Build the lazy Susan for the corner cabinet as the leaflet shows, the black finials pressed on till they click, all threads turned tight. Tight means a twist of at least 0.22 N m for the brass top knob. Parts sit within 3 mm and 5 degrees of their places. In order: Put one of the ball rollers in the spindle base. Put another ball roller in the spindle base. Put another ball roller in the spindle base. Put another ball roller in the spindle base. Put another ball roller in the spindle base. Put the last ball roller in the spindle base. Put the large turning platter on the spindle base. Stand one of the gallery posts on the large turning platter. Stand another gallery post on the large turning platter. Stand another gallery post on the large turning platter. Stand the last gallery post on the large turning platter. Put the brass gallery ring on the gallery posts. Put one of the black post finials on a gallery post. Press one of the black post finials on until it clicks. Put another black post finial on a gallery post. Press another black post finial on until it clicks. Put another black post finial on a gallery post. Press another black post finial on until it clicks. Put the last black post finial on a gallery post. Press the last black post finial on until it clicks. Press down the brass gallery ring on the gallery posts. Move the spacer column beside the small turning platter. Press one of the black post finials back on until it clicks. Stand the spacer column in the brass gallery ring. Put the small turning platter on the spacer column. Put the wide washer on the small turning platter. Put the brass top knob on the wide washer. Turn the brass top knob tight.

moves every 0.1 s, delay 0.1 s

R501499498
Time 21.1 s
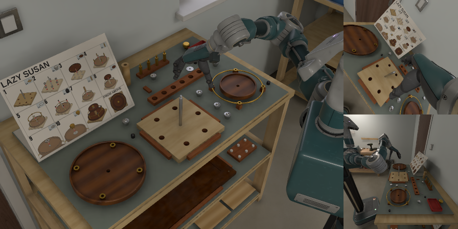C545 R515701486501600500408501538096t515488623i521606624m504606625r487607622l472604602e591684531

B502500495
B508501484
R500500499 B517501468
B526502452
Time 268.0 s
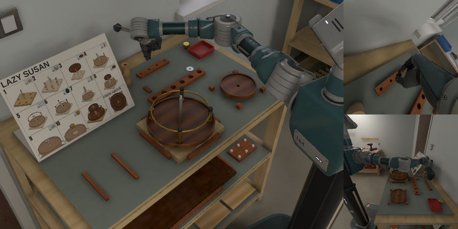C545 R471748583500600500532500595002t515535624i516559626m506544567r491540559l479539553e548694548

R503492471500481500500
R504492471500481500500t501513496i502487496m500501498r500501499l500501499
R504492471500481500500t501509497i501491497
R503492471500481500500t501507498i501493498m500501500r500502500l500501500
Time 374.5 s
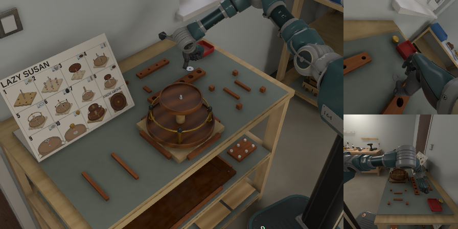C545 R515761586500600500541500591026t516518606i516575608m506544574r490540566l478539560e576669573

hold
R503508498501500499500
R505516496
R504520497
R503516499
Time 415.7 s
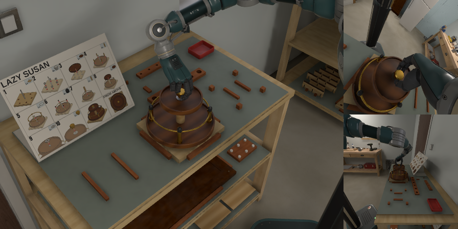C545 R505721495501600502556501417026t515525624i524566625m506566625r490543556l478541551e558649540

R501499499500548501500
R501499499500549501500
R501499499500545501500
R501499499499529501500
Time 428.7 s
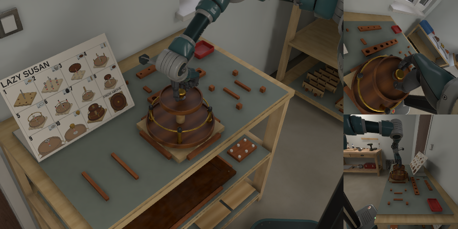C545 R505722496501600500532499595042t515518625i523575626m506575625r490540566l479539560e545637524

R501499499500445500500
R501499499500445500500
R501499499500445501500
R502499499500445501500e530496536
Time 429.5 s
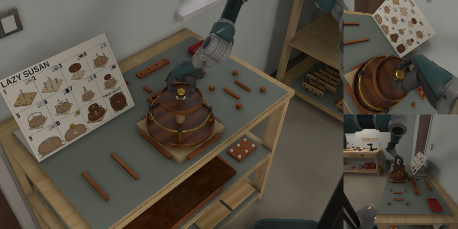C545 R506722496502600501407501537042t515518625i523575626m506575625r490540566l479539560e564631548

R500499501499451501500
R499499499499456500500
R498498499499471501500
hold
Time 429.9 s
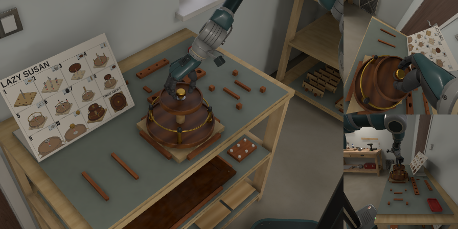C545 R506722496502600502408502460042t515518625i523575626m506575625r490540566l479539560e574629556

hold
hold
R501500499500500500500
R501500499t500502500i500497500m501498500
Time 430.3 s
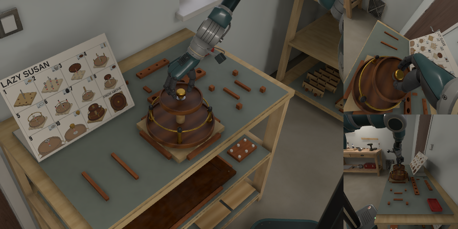C545 R506721496501600501410501456042t515518625i523575626m506575625r490540566l479539560e575627556

Rt500505500i500494500m501495500
Rt500505500i500494500m500495500
Rt500505500i500494500m500495500
Rt500505500i500494500m500495500
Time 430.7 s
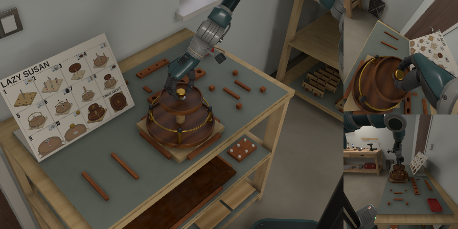C545 R506722496501600501410501456033t515522625i523569626m506570625r490540566l479539560e575627556

Rt500505500i500498500m500495500
Rt500501499i500497499m500499499
Rt500509498i499493498m500496498r500500499l500500499
Rt501517495i499490497m499492496r500500497l501500497
Rt501520494i499488496m499490496
R501499499500501500500i499488497r500500497
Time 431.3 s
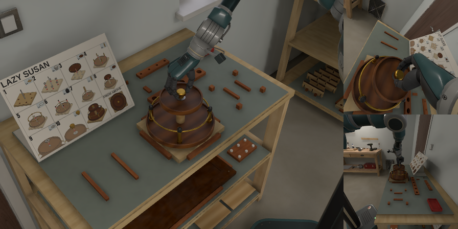C545 R506722496501600501410501456027t515525624i524567626m506568625r490540565l479539559e575627556

R501499499500509500500r500500497l501500498
R502499499500520500500t501519495l500500498e507523506
R502500499500535500500m500491497r500500497l500500498
R501500499500547500500t503519495r500500497l500500498
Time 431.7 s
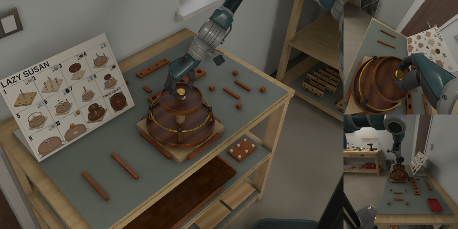C545 R506722496501600501405501469026t514526624i525566626m506567625r491540561l479539556e576631557

R501500499501554500500
R501500498501556500500r499501498l500501498e466513476
R501500499500556500500
R501500499501555500500
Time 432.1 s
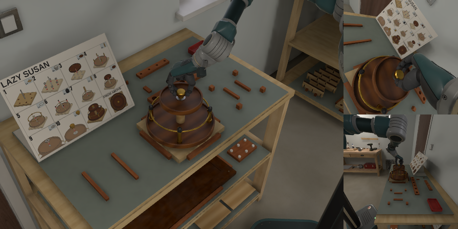C545 R506722496501600500409501541025t514526624i525567626m506567625r491540559l479540554e568639551

R501500499501555500500t504519495r500501498l500501498
R501501499501556499500e471514466
R501501499500556499500e475510468
R502501498500555499500i497489497m500492498r500502499l500501499e475497468
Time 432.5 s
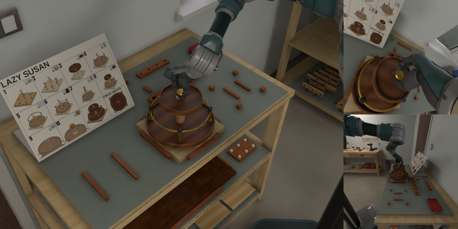C545 R505721496500600500466500594026t514526624i525566626m506567625r490541557l478541551e555645538

R502501498500555499500e475484468
R501501498500556500500e478482470
R501501498500556500500
R501501498500555500500e493503487
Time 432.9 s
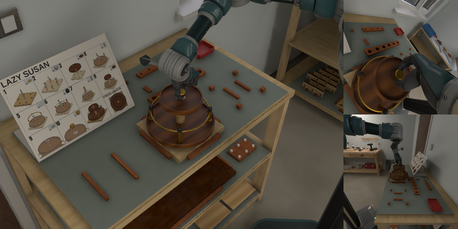C545 R505721496501600501535499594026t515526624i524566626m506567625r490543556l478542551e546641525

R501501499500555500500e497503493
R501501498500556500500
R501501498499556501500
R501501499499555501500
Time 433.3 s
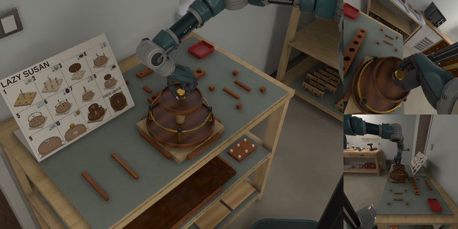C545 R505721496501600502592498539026t515526624i524567626m506567625r490543556l478542551e545642522

R501501499500555501500t503519494i497487496
R501501499500556501500
R501501499500556501500
R501501499499556501500
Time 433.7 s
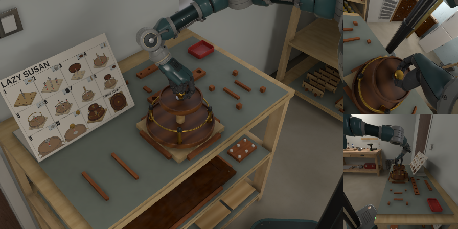C545 R505721495501600502588500452026t516525624i524566626m506566625r490543556l478542551e551646532

R501501500500555502500
R501500500500555502500
R501500500500556502500
R501500500500555502500
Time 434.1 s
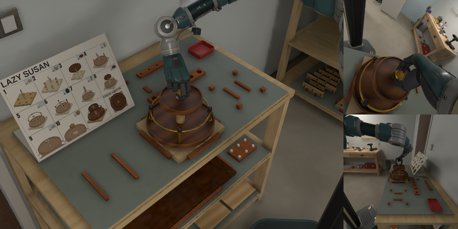C545 R505722495502600502536501407026t516525624i523566626m506566625r490543556l478542551e565646547

R501500500499538502500
hold
R501500499500503501500
Rt502515496i499491497m501495498
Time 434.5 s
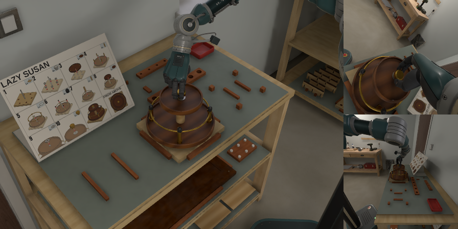C545 R506722495501600500473501404026t515525624i523566626m505566625r490543556l478542551e575643555

Rt502516496i499490497
Rt502512497i499492498m501497499
R501499499t501505499i499497499m500498499
Rt500499500i499500500m499500500
Rt500499500i499501500m499500500
Rt500498500i499501500m500501500
Rt500498500i500502500m500502500
Rt500496500i500505500m500505500
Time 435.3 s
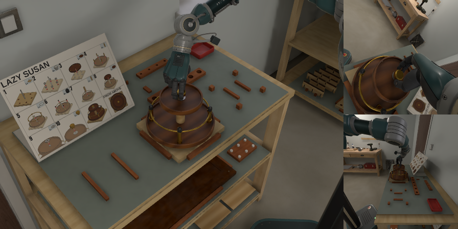C545 R505722495501600501473501404030t515523624i523569626m505568625r490543556l478542551e575643555

Rt500495500i500508499m500508500r500499502l500499501
Ri500506500m501506500r500498506l501498505
Rt500498500i500503500m501503500r500499504l501497505
Rr500499507l501498506
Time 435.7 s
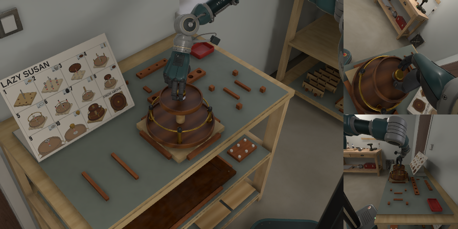C545 R505722496501600501473501404042t515518624i523576625m506576625r490541559l478540553e575643556

R501500499500491500500i500499500l500500503
R501500499500480500500r500499505l500500503
R501500499501465499500
R501500498501453499500
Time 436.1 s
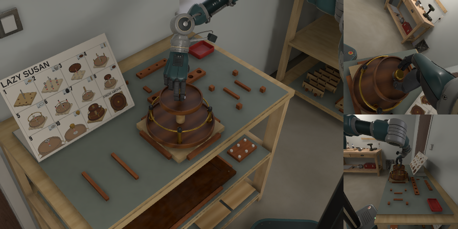C545 R505722496501600501492501400042t515518624i523575626m506576625r490540565l478539558e573644554

R500500497500446499500l500500501
R501500497500444500500e460503463
R501499498500444500500
R502499499501445499500
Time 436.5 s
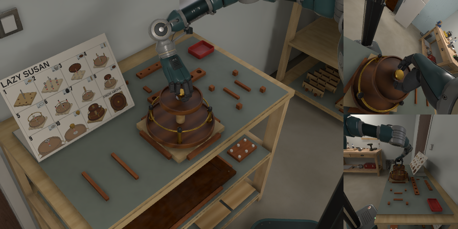C545 R505722495500600500564500424042t515518624i523575626m506576625r490540566l478539559e559647541

R502499499501445499500
R502499498501444500500
R502499499501444500500
R501499499501444500500
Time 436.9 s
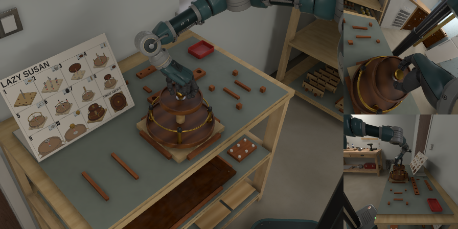C545 R505722495500600500599500483042t515518624i523575626m506576625r490540566l478539559e548646528

R501500499501444500500
R501499499501444500500e494486493
R502499500501445500500
R501499499501445500500
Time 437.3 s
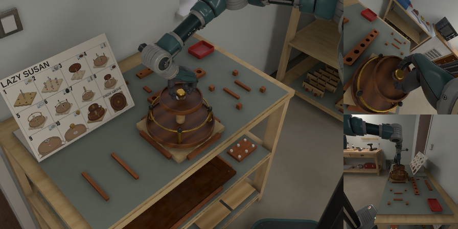C545 R505722495501600500580499560042t515518624i523575626m506576625r490540566l478539559e545642523

R501499499501445500500
R501499499500445500500
R502499499500445500500e511482518
R502499499500445500500
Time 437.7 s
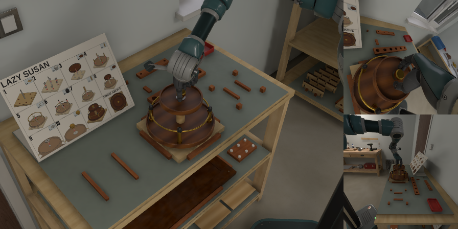C545 R505722496501600500502499600042t515518624i523575626m506576625r490540566l478539559e546635527

R502499499500445500500
R502499499500445500500e527495534
R501499499500445501500e535501540
R501499500499446501500e541505541
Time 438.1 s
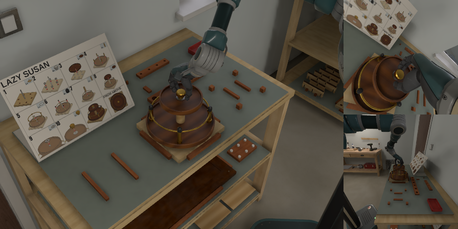C545 R506722496502600501429500570042t515518624i523575626m506576625r490540566l478539559e554630538

R501499500499446500500
R501499500500445500500e543509534
R500499500500448501500
R500500501499453501500
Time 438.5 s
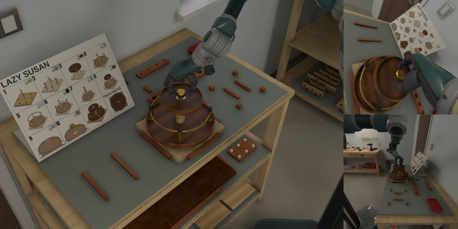C545 R506722495502600502400502498042t515518624i523575626m506576625r490540566l478539559e570631553

R499498500499463501500
R498498500499480501500
hold
hold
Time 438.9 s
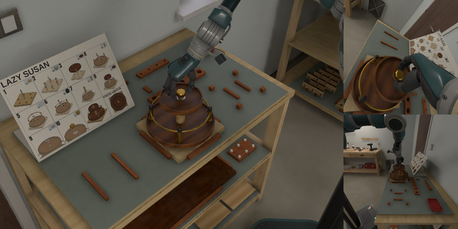C545 R506722496500600501411501455042t515518624i523575626m506576625r490540566l478539559e574627556

hold
hold
Rt500501500i500498500m500499500
Rt500505500i500495500m500495500
Ri500495500
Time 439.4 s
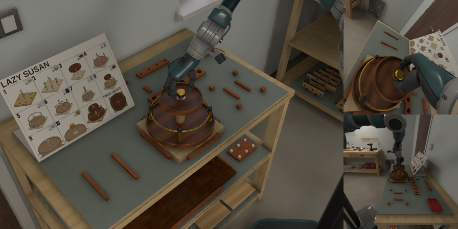C545 R506722496501600501410501456042t515518624i523575626m506575625r490540566l478539559e575627556

Ri500495500m500495500
Rt500503500i500495500m500495500
Rt500503500i500495500m500495500
Rt500503500i500499500m500495500
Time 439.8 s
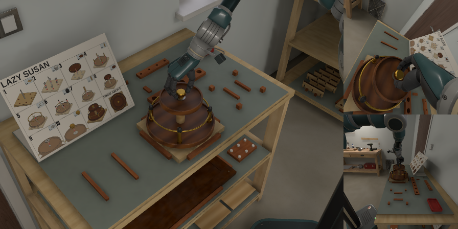C545 R506722496501600501410501456031t515523624i523569626m506569625r490540566l478539559e574627556

Rt500501500i500498499m500499500
Rt500508498i499494498m500497498r500500499l501500499
Rt501514497i499491498m500494498r500500497l501500497
Rm500494498
R502499499500509500500m500493498r500500497e504510503
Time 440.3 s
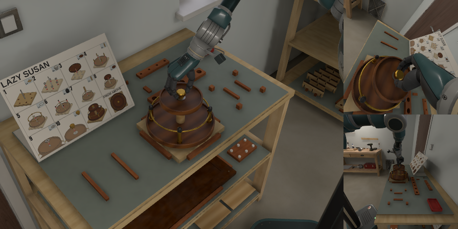C545 R505722496501600501410501456027t515525624i524568625m506567625r490540564l479539558e574627556

R502500499500520499500r500500497l501500498
R502500499500535500500t502514497i499491498l501501498
R502500499500548500500t502515496i499490497m499492497r500500497l500501498
R502500499500554500500t502517495i498489497m499491497r500500497l500500498
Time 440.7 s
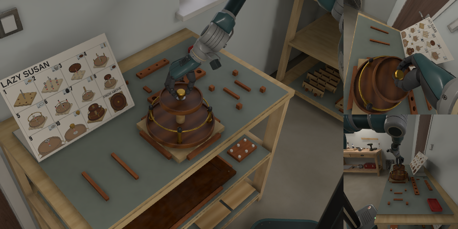C545 R506722496501600500400501491027t515526624i524568626m507567625r491540561l479540555e575633556

R501500498501556500500t502518495i498488497l500500498e466512476
R501500498501556500500m500491497r500501497l500501498
R501500498501556500500l500501498
R501501498501556500500
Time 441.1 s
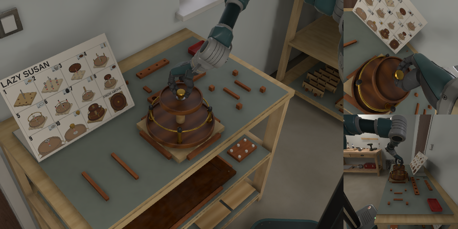C545 R505722496501600500418501558026t515526624i524567626m506567625r491540558l479540553e563639547

R501501498501556500500r499501499l500501499
R501501498500556499500
R502501498500555499500e477502469
R502502498500555499500r500502499e477485470
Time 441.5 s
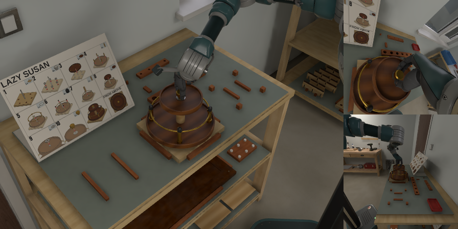C545 R505722496500600500496500600026t515525624i524567626m507567625r490541557l478542551e553646534

R501501498500556499500e479482471
R501501498500556500500e486492478
R501501498500556500500
R501501498500555500500
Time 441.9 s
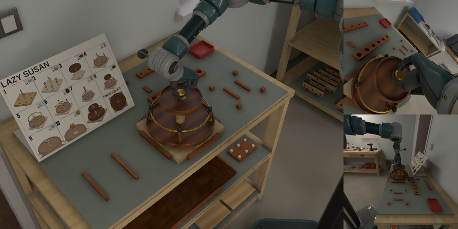C545 R505722496500600501569499572026t515525624i524567626m507567625r490543556l478542551e545641523

R501501498499555500500
R501501498499556501500
R501501498500556501500
R501501499500556500500e514506521
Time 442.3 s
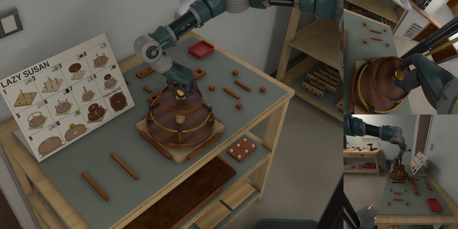C545 R505722496501600501600499500026t515525624i524567626m507566625r490543556l478542551e546646525

R501501499499555501500
R501501499499555501500t503519495
R501501499500556501500
R501501500500556501500
